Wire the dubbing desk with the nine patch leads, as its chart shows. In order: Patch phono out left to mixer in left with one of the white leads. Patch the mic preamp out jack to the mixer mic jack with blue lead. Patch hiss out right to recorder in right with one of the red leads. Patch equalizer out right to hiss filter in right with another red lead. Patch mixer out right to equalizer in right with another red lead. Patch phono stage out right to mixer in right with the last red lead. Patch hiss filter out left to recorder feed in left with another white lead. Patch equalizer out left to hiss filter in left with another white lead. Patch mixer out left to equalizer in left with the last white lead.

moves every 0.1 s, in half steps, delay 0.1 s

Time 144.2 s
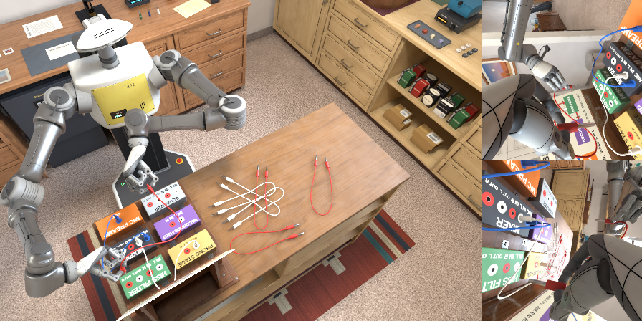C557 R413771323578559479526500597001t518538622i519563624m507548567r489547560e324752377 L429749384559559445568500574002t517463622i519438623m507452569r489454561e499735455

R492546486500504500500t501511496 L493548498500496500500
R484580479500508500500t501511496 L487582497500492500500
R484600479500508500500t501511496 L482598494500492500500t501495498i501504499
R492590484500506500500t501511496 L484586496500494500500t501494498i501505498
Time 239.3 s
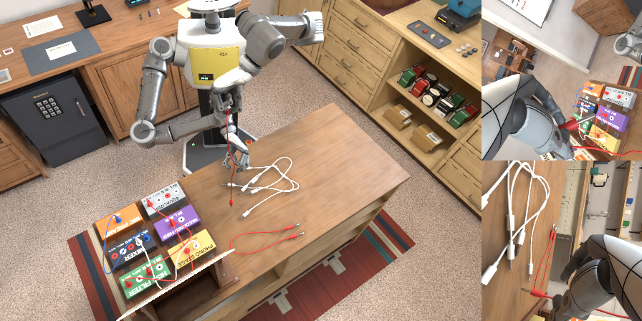C557 R497789427469557424592500462012t516531622i518571624m507547580r489543571e407777462 L493687410503593463600499507000t518462622i519439623m507451567r489454560e564673492

R497506495 L494534491t494481491
R501504498 Lt494481491
Lt494481492
Lt494481492
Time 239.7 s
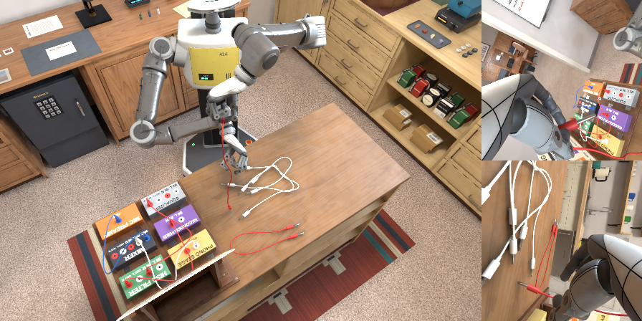C557 R496789427467556424592500460012t516531622i518571624m507547580r489543571e408777462 L492691409502592462600500506000t518462622i519439623m507451567r489454560e565675492

Lt494481491
Lt494481491
Lt494481491
Lt494481492
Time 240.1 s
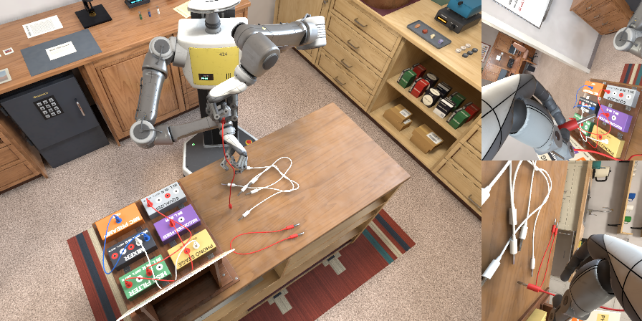C557 R496789427467556424592500460012t516531622i518571624m507547580r489543571e408777462 L492691409502592462600500506000t518462622i519439623m507451567r489454560e565675492

Lt494481492
Lt494481491
Lt494481491
Lt494481491
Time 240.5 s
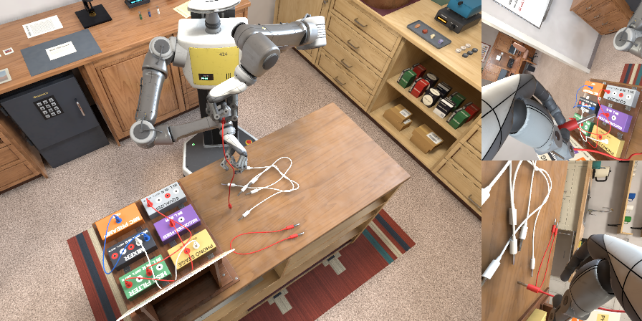C557 R496789427467556424592500460012t516531622i518571624m507547580r489543571e408777462 L492691409502592462600500506000t518462622i519439623m507451567r489454560e565675492

Lt494481492
Lt494481492
Lt494481492
Lt494481491
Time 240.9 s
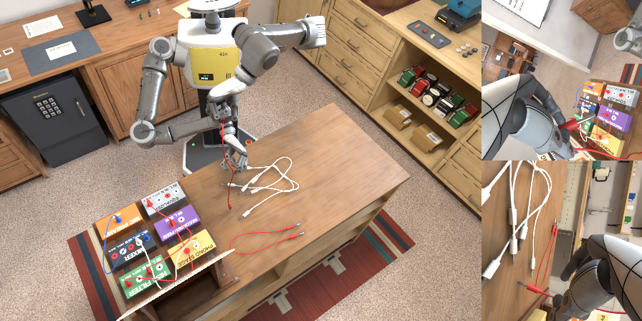C557 R497789427467556424592500460012t516531622i518571624m507547580r489543571e408777462 L492691409502592462600500506000t518462622i519439623m507451567r489454560e565675492

Lt494481491
Lt494481491
Lt494481492
Lt494481492
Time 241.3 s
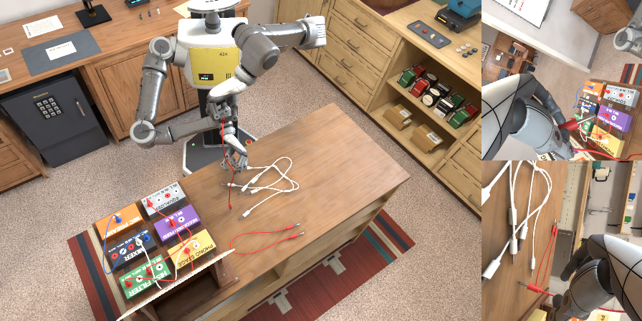C557 R496789427467556424592500460012t516531622i518571624m507547580r489543571e408777462 L492691409502592462600500506000t518462622i519439623m507451567r489454560e565675492

Lt494481492
Lt494481491
Lt494481491
Lt494481491
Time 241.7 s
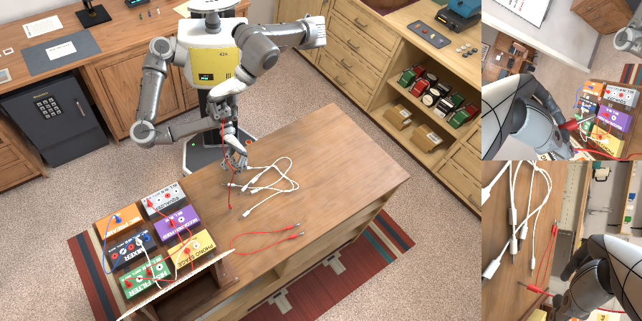C557 R496789427467556424592500460012t516531622i518571624m507547580r489543571e408777462 L492691409502592462600500506000t518462622i519439623m507451567r489454560e565675492

Lt494481492
Lt494481492
R503510487503502497500 Lt494481492
R507528457511506495500 Lt494481491
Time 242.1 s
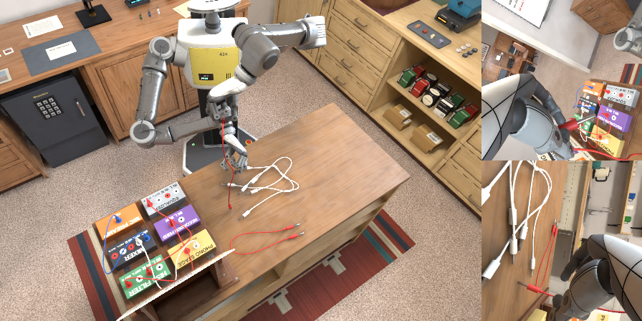C557 R497790426467556424592500460012t516531622i518571624m507547580r489543571e408777463 L492691409502592462600500506000t518462622i519439623m507451567r489454560e565675492

R511544429517510494500e494504502 Lt494481491
R511552416519510493500 Lt494481491
R511552415518510491500 Lt494481492
R510552417518510491500 Lt494481492
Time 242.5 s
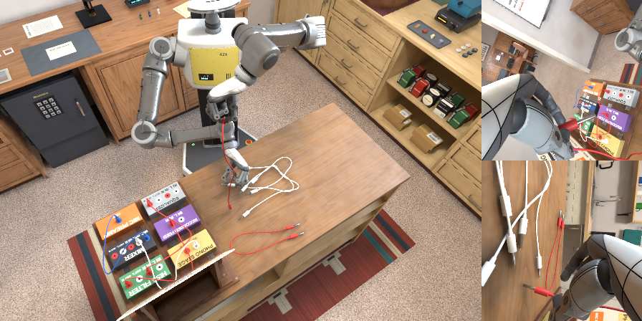C557 R498799411464567435588501453012t516531622i518571624m507547580r489543571e410778463 L492691409502592462600500506000t518462622i519439623m507451567r489454560e565675492

R505548424516510492500 Lt494481492
R495542441 Lt494481491
R487534456 Lt494481491
R484526469 Lt495483492i503515492
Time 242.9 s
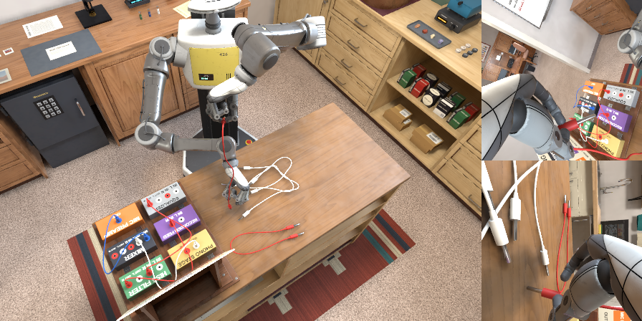C557 R497807399464573442586502449012t516531622i518571624m507547580r489543571e412780463 L492691409502592462600500506000t518462622i519439623m507451567r489454560e565675492

R488518478 Lt496488495i502510495
R495510487 Lt496490496i499507496
R500506494 Lt497490496i498507497
L503504497t496489496i500508496
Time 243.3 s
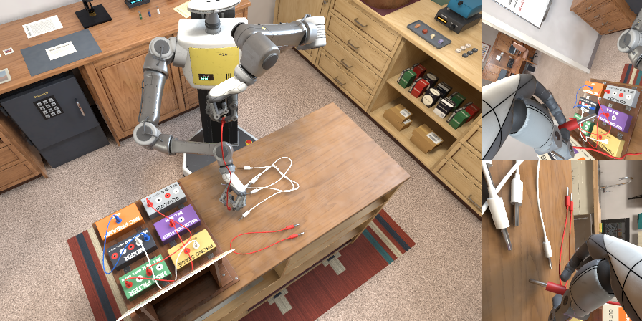C557 R495809396464573442586501449012t516531622i518571624m507547580r489543571e411781464 L492691409502592462600500506001t518462622i519438624m507451567r489454560e565675492

Lt496490496i501509496
Lt496490496
Lt497489496
Lt497489496
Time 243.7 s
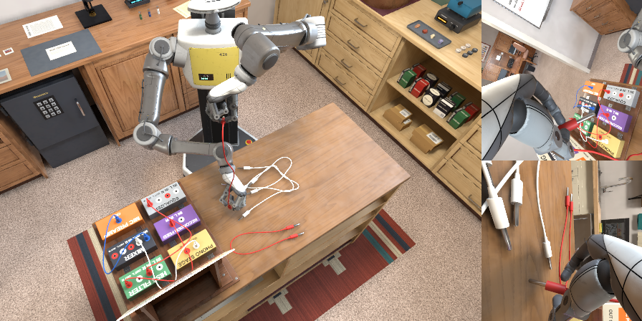C557 R495809396464573441586501449012t516531622i518571624m507547580r489543571e411781464 L492691409502592462600500506001t518462622i519438624m507451567r489454560e565675492

Lt497489496
Lt497489495i502509495
Lt497491496i502508496
Lt497491496
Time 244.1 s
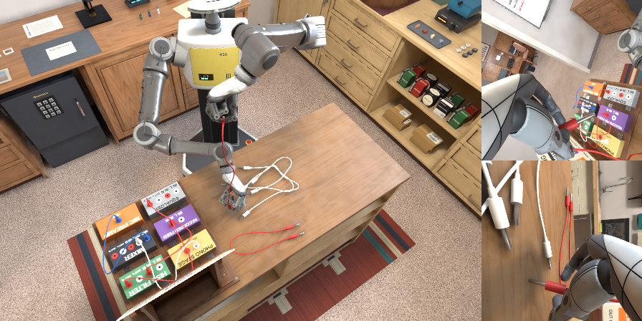C557 R495809396464573441586501449012t516531622i518571624m507547580r489543571e411781464 L492691409502592462600500506001t518462622i519438624m507451567r489454560e565675492

Lt497491497i501507497
Lt497491497
Lt497491497
Lt497491496
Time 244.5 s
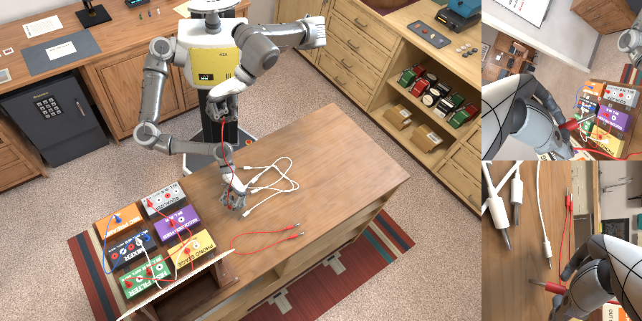C557 R495809396464573441586501449012t516531622i518571624m507547580r489543571e411781464 L492691409502592462600500506001t518461623i519438624m507451567r489454560e565675492

Rt500501500 Lt497491496
Rt501504500i501496500 Lt497492497i501506497
R499504498t501505500i501495500 Lt498493497
Rt501505500i501495500 Lt498493497i501505497
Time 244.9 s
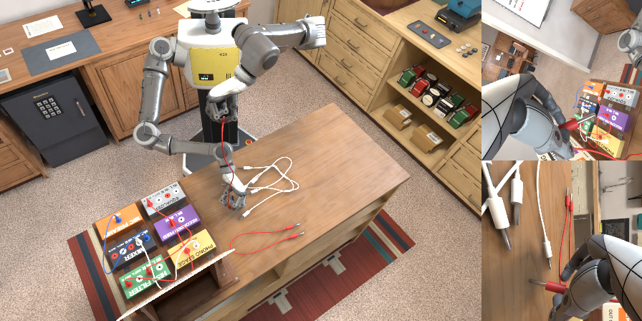C557 R495809396464573441586501449007t517534622i519568624m507547580r489543571e410781464 L492691409502592462600500506001t518461622i519438624m507451567r489454560e565675492

R499502498t501505500i500495500 Lt498494498
Rt501505500i500495500 Lt498494498i500505498
Rt501505500i500495500 Lt498494498m500500501
R498488499t500503499i500497498 L506512498496502499500t498494498e500492506
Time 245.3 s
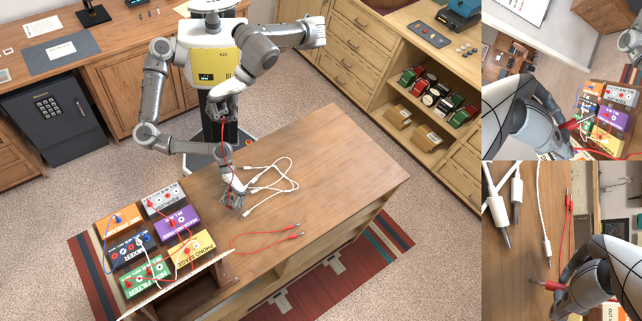C557 R495809396464573441586501449001t518538623i519564625m507547580r489543571e410781464 L492691409502592462600500506001t518462622i519438624m507451568r489454560e565675492

R487460499t500506497i501493496m500500497r500500497 L508526500489508499500t498494498m500501501r500500501e517498510
R471432499500496500500t501510495i502490494e452456490 L515550502482514501500t498494498e542510512
R454418499498490501500t501510496i502490495m500500496r500500497e430446491 L521572503473518501500t498494498e563526513
R442416499496482501500t501510496m500500497r500500497e411444498 L528592503469522502500t498494498e574536514
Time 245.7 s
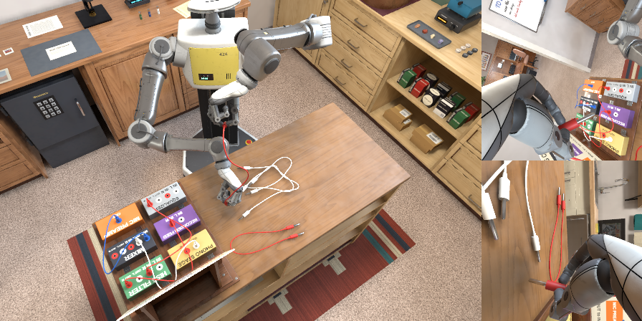C557 R489797397466572440588501452000t518539622i519563623m507547577r489543568e403773462 L494699409499587450600500498000t518462623i519438624m507452569r489454561e575678494

R436422500497476503500t501510497i502490496m500500497r500500497 L528602503470524504500t498493497e574542514
R428430500495472503500t501510497m500500497r500500497 L530610503470524506500t498493497i501506497r500500499e571548513
R426436501494468502500t501510497m500500497r500501497 L530612505470524506500t497492497i501507497m500499499e569554511
R424444501494468502500t500510496m500500497r500501497 L530616505469524506500t498491496i502508496e565560510
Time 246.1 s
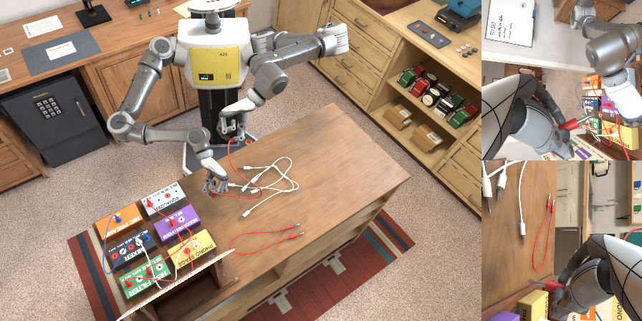C557 R475781397478569431595500470000t518539622i519563624m507547573r489544564e383763465 L498720410487574434598500481000t518462622i519438624m507452568r489454561e592688497

R424448501494468502500t500510496m500500497r500501497 L532616504469522508500t498490496e558564510
R423454499494466502500t500510496m500500497 L534618504470522510500t497490496i502509496e553574505
R423458499494464500500t500510496m500501497r500501498 L532616504472524511500t497490496e550584502
R425460499494466500500t500510496 L532612502472524511500t497490496
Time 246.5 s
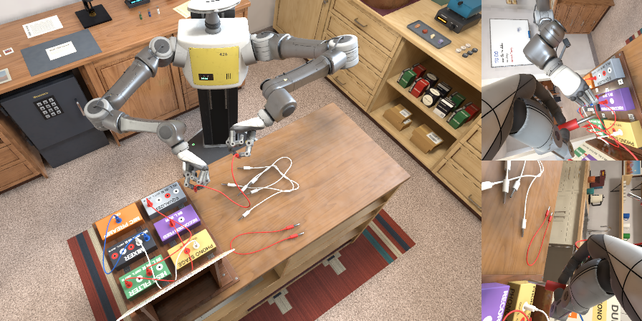C557 R460770397495565424600500493000t518539622i519563624m507548569r489545561e364752474 L504742411472556422594500466001t518461622i520439624m507451568r489454560e605704500

R428462500494466500500t500510496m500501499r500502499 L531612500472524511500t497489496
R432464499494464500500t500510496 L531606498472524513500t497488495i501510495
R435466498493464498500t501510496 L529604499471524516500t497488495
R448472497495470497500t501510496 L524584498475520515500t496488495e518638508
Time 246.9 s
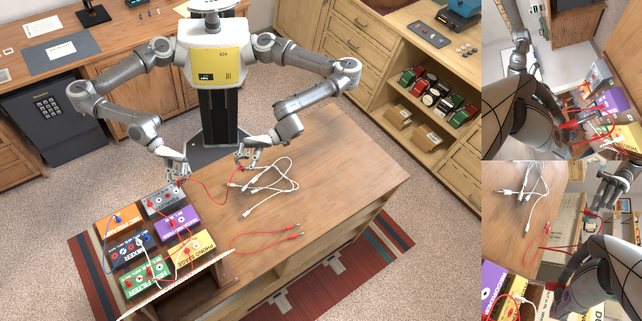C557 R446762398514561422598500518000t518539622i519563624m507549568r489547560e350738485 L508762412454537419587500451001t518461622i519438624m507451568r489454560e614736500

R464480497495478497500t501510496 L518558499482516511500t496488495e503596505
R481490499498486499500t501510496 L512530497489510507500t496490496i501508496e499556502
Lt498493498i501505498
L503506497t498494498i500504498
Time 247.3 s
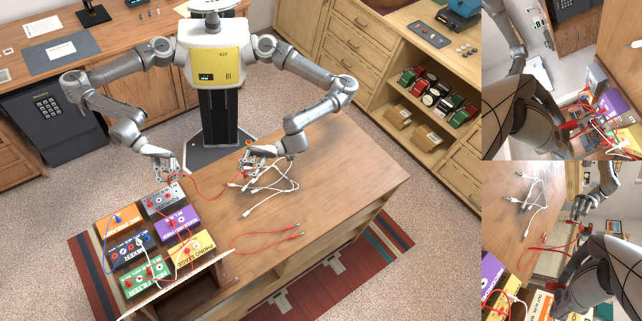C557 R441759398524558422596499529000t518539622i519563624m507549568r489547560e347734489 L510769412446527420583500444001t518462622i519438624m507451568r489454560e615752502

Lt498494498m500501501r500500501
R503502497 Lt498494498
Lt498494498
Lt498494498m500500501
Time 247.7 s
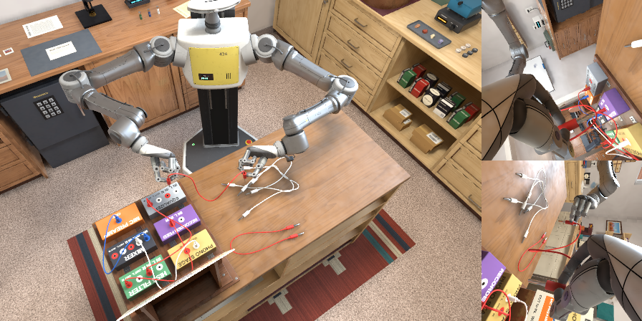C557 R441759398524559423596500529000t518539622i519563624m507549568r489547560e347734489 L510769412446527420583500444000t518462623i519438624m507452568r489454561e615751502

Lt498494498
Lt498495498 B500496501
Lt498495498 B500488504
Lt498495498 B500478508
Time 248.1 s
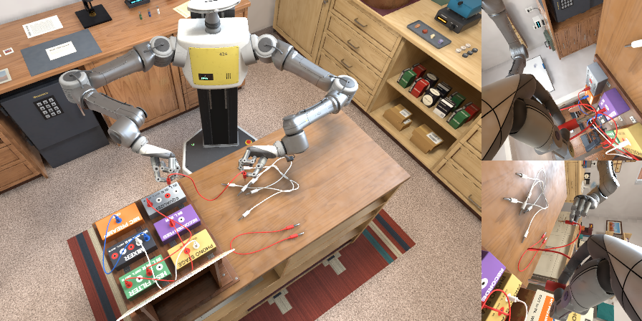C557 R441759398524559423596500529000t518539622i519563624m507549568r489547560e346734488 L509769412446527420583500444000t518462623i519438624m507452569r489454561e613751503

Lt498494498 B500469511
Lt498494498 B500461513
Lt498495498 B500453516
Lt498495498 B500446518
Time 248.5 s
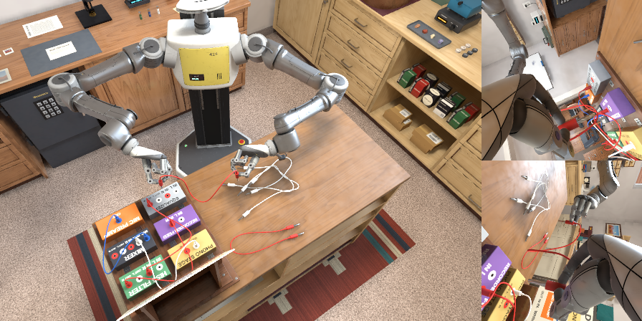C557 R432759395527559424594500533000t518539622i519563624m507549568r489547560e334734482 L499769412449527418585500448000t518461623i519438624m507452569r489454561e601751507

Lt498495498 B501440520
Lt498494498 B501435522
Lt498494498 B501431524
Lt498495498 B501428524
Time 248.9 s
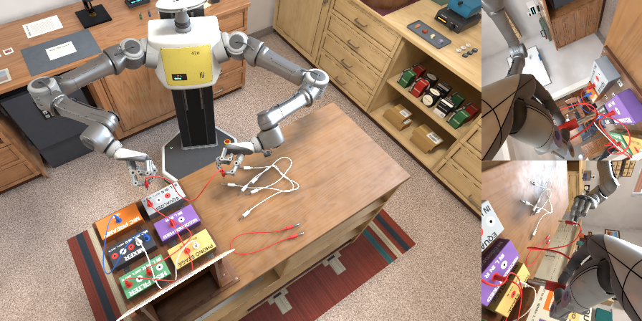C557 R418759391531559425592500539000t518539622i519563624m507549568r489547560e314735471 L484769412455527415588500453000t518461623i519438624m507452569r489454561e578752511

Lt498495498 B502426525
Lt498495498 B501426525
Lt498495498 B501427525
Lt498494498 B501429524
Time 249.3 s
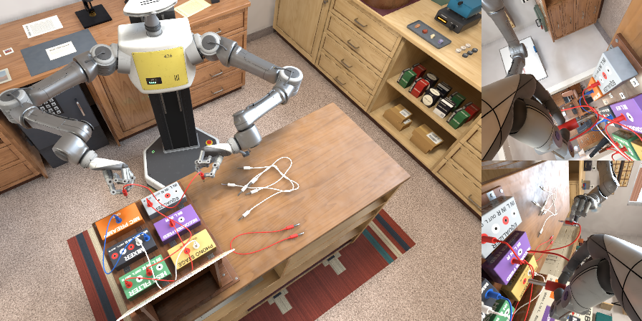C557 R401759385537559428589500545000t518539622i519563624m507549568r489547560e292735457 L465769410461527412591500459000t518462623i519438624m507452569r489454561e552751515

Lt498494498 B501431524
Lt498495498 B501435522
Lt498495498 B501440520
R504502499 L504504499t498495498 B500447518
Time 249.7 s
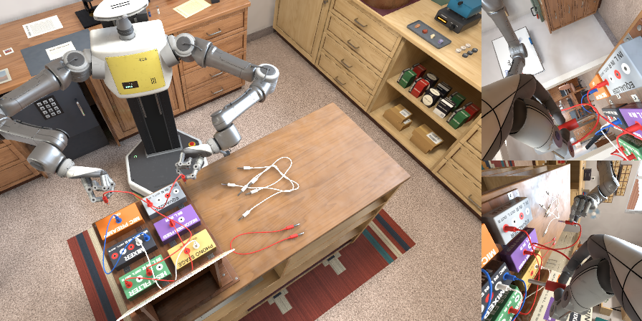C557 R386759378541559430586499551000t518539622i519563624m507549568r489547560e273735443 L449769407467527410594500465000t518462623i519438624m507452569r489454561e529752518

Lt498495498 B500454516
Lt498494498 B500462513
Lt498494498 B500469510
Lt498495498 B500479507
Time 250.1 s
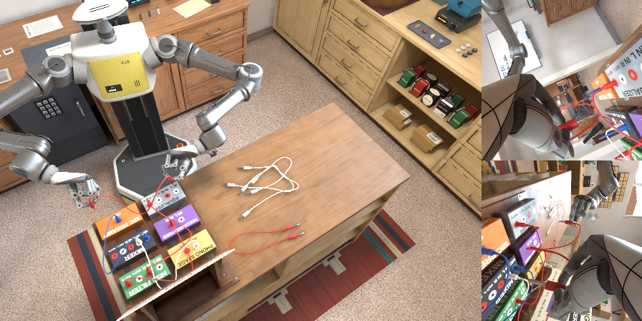C557 R377759373544559432584499554000t518539622i519563624m507549568r489547560e262735434 L439769405470527408595500469000t518461623i519438624m507452569r489454561e515752519

Lt498495498 B500488504
Lt498495498
Lt498495498
Lt498495498
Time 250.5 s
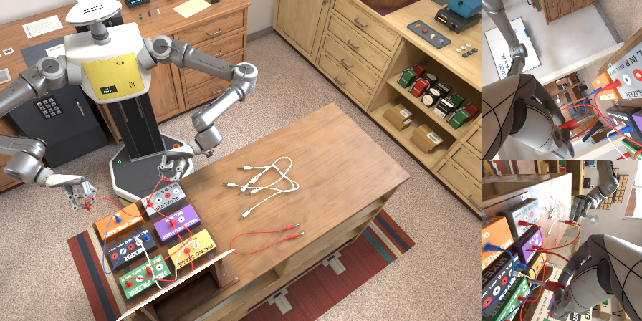C557 R376759373544559432584500555000t518539622i519563624m507549568r489547560e260735432 L437769405471527408595500470000t518462623i519438624m507452569r489454561e512752519

Lt498494498
Lt498494498
Lt498495498
Lt498495498
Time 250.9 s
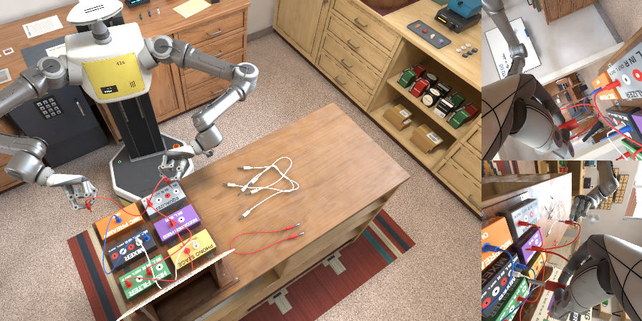C557 R376759373544559432584500555000t518539622i519563624m507549568r489547560e260735433 L437769405471527408595500470000t518461623i519438624m507452569r489454561e512752519

Lt498495498
Lt498494498
Lt498494498
R501506496 L499508498t498495498
R500520485 L485538504500502500500t498495498
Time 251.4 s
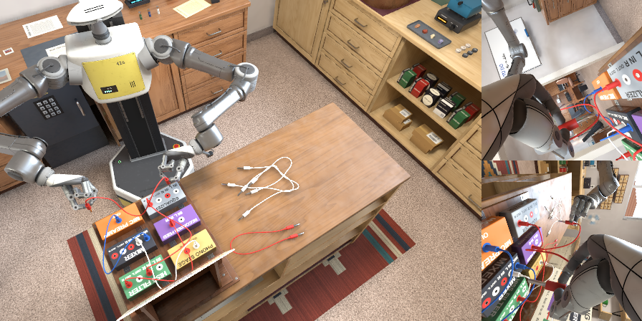C557 R376759373544559432584500555000t518539622i519563624m507549568r489547560e260735432 L437769405471527408595500470000t518461623i519438624m507452569r489454561e512752519

R501536471500498500500 L470576510t498495498
R501546463 L469602508500502500500t498494498e495544505
R500546461 L479604506500502500500t498494498e494548508
R500534475 L490572503500502500500t498495498e498526509
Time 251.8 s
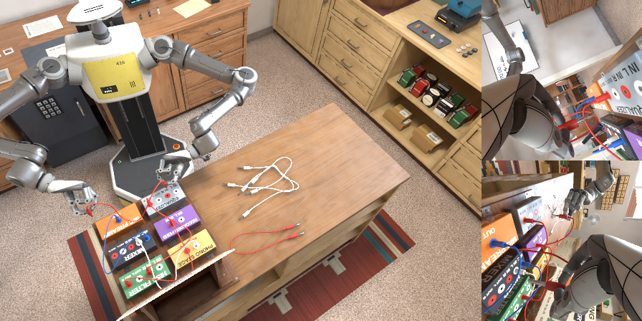C557 R376766368545559433583500556000t518539622i519563624m507549568r489547560e263740431 L432784407469527409595500468000t518461623i519438624m507452569r489454561e510762519

L498530501t498495498e503504510
Lt498494498i501505498e506488509
Lt498494498
R501504496 Lt498494498
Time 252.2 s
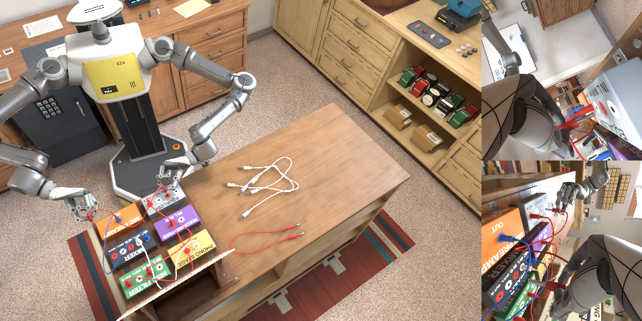C557 R376768366545559433583500555000t518539622i519563624m507549568r489547560e263741431 L431790408469527409595500468000t518461623i519438624m507452569r489454561e510764519

Lt498494497
R500504494 L503504495t498494497m500500499
R500502492 L500504494t498494498
Lt498494498
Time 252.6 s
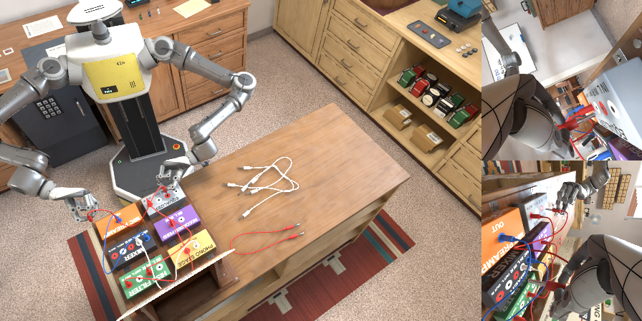C557 R376769365545559433583500555000t518539622i519563624m507549568r489547560e263741430 L431790407469527409595500468000t518462622i519438624m507452569r489454561e510764518

Lt498494498
Lt498494498
Lt498494498
Lt498494498
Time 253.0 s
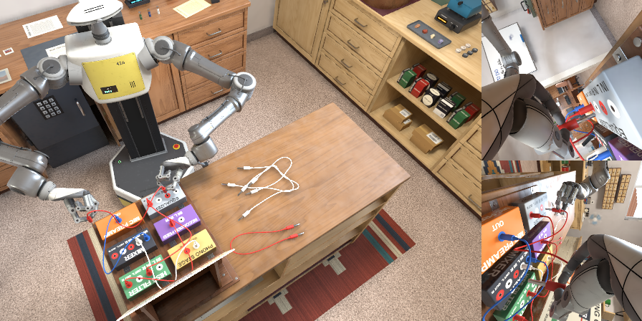C557 R376768365545559433583500555000t518539622i519563624m507549568r489547560e263741430 L431790407469527409595500468000t518462623i519438624m507452568r489454561e510764518

Lt498494498
Lt498494498
L505510503496500507500t498494498
L506520509489500515500t498494498
L506524509491500513500t498493497
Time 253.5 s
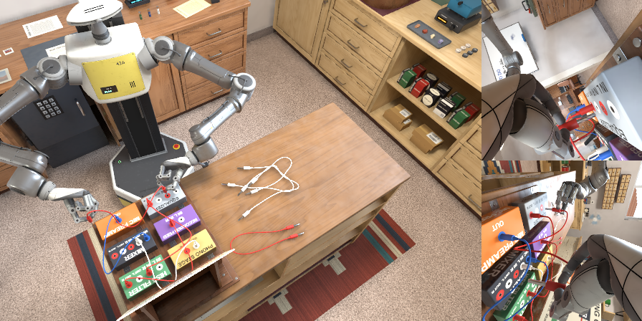C557 R376768365545559433583500555000t518539622i519563624m507549568r489547560e263741430 L431792408468522408595504468000t518462623i519438624m507452568r489454561e509771521

L505520503t498493497r500500499
L501516498t498493497
L501518496t498493497
L501518496t498493497
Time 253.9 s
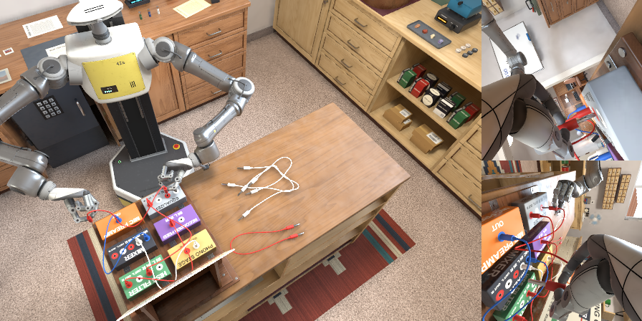C557 R376768365545559433583500555000t518539622i519563624m507549568r489547560e263741430 L431795409467520408594505467000t518461622i519438624m507452568r489454560e508776523

L503518497t498493498m500499499
L502514499t498493498
Lt498493497
L501506498t498494497
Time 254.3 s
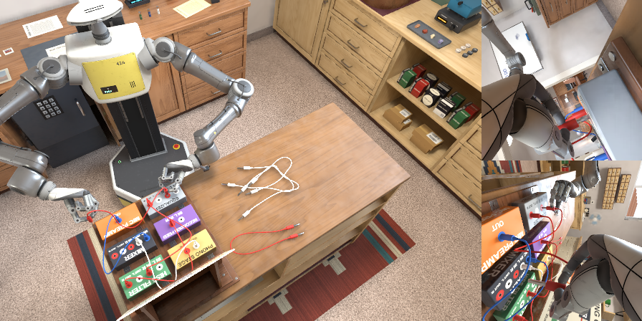C557 R376768365545559433583500555000t518539622i519563624m507549568r489547560e263741430 L431796409467520408594505468001t518461623i519438624m507451567r489454560e507778523

Lt498494497
Lt498494497
Lt498491496i502508496m500501501
L501506498t499484494i503514493m500501502r500500501
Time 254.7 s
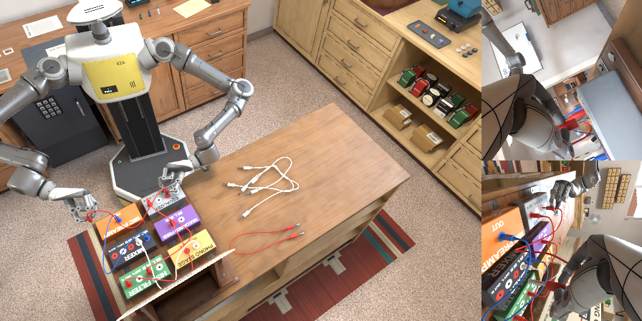C557 R376768365545559433583500555000t518539622i519563624m507549568r489547560e263741430 L431797409467520408594505468001t518462622i519438623m507451568r489454560e507778523

L501510498t499479491i503519489
L501518498t500477489i503521487m500499500
L503524497t500474487i503524484r500500499e503502510
L503526495t501471484i504527481m500500499e503502510
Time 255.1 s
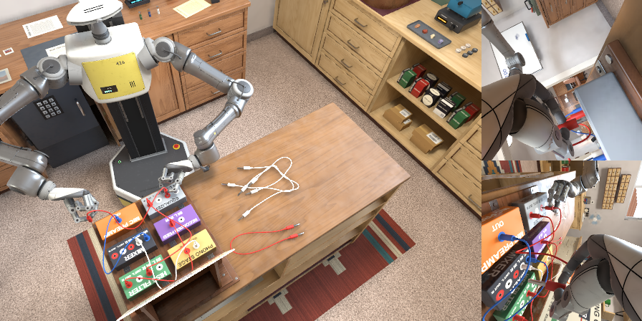C557 R376768365545559433583500555000t518539622i519563624m507549568r489547560e263741430 L431798409467520408594505468000t518461622i520438623m507451569r489454561e506779523

L501528498t501467481i506530478e500506508
L501530498500500500500t502464479i507532475e501508512
L503532497t502464479e502508514
L504534499t502465479e502508514
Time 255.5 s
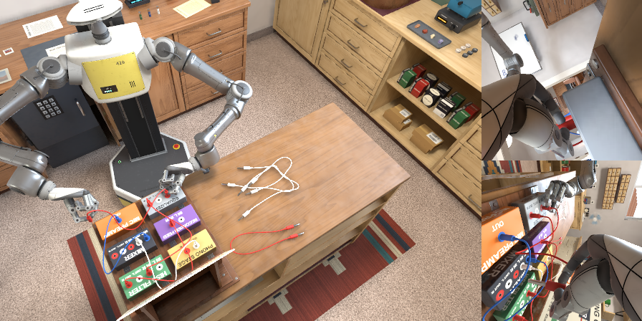C557 R376768365545559433583500555000t518539622i519563624m507549568r489547560e263741430 L431802408467519407594505468000t518460622i519438623m507452568r489454560e505781523

L502532499t502465478
L502534499t505465479
Lt505465479
Lt505465479
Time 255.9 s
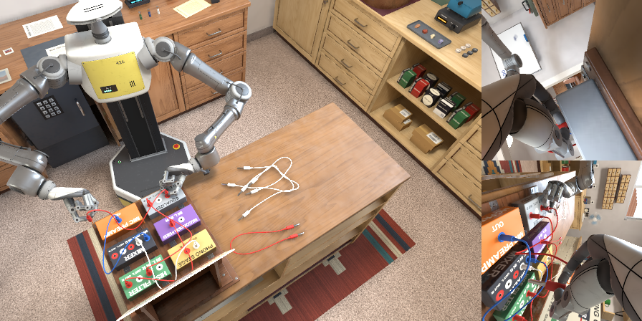C557 R376768365545559433583500555000t518539622i519563624m507549568r489547560e263742430 L431803408467518407594505468000t518460623i519438623m507452568r489454560e505783523

Lt505465479i508532475
Lt505465479
L502524499t502481491i504518489
L502518499t500499500i500501500
L503512497500500500500t500501500i500499500
L503498497i500499500
